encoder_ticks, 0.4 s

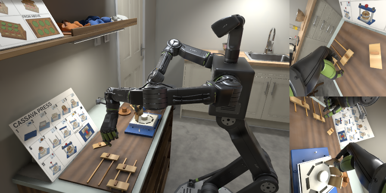R joints 106 13 -117 104 56 -49 61, 491 46 136, 18 -14 -97, 71 71 3, 0, tips 15 36 124, 16 55 125, 7 45 63, -10 42 56, -22 42 51. L joints 95 36 -111 74 79 -97 110, 531 318 99, -28 -10 -95, -20 -97 16, 25, tips 15 -19 124, 15 -74 125, 6 -43 74, -10 -40 66, -21 -39 60. Torso joints 432. Base. Camera 161 1078 699, 25 -88 -40, -96 -27 0
3259,2200,719,3231,2682,1493,2746,0,15,36,124,16,55,125,7,45,63,-10,42,56,-22,42,51,3131,2454,782,2892,2944,942,3301,25,15,-19,124,15,-74,125,6,-43,74,-10,-40,66,-21,-39,60,432,0,0,2048

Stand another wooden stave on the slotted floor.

3260,2200,720,3233,2682,1492,2747,0,17,47,121,18,44,121,7,45,63,-10,43,56,-22,42,50,3085,2372,753,2718,2942,874,3317,25,15,-19,124,15,-74,125,6,-44,75,-10,-40,66,-21,-39,60,432,0,0,2048
